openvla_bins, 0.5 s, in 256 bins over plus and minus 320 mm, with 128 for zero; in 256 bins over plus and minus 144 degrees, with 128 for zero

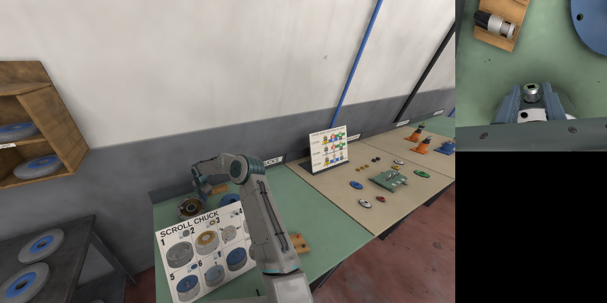R -144 280 906, 0 85 53, 78 33 -54, 29. Base. Camera 772, 0 -85 -53

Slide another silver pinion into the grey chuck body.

133 125 133 128 128 128 68 128 128 128
